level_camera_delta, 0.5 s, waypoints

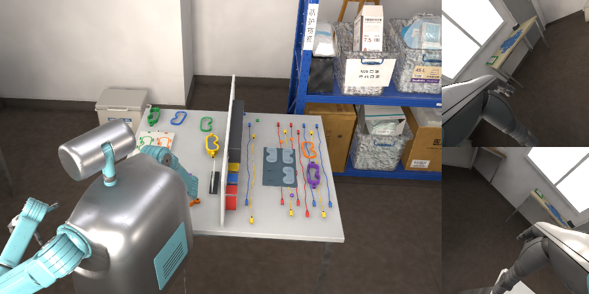R -510 1392 1360, 1 100 0, -100 1 6, 71, tips 15 -13 123, 15 104 124, 6 43 74. L -688 1250 1117, 0 100 0, 90 0 -44, 96, tips 15 12 123, 21 -106 124, 4 -106 125. Base. Camera 1483, 0 60 80, 100 -1 0

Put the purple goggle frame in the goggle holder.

R500500499500500500499t500500500i500501500m500500499 L500500499500500500500 B413575504
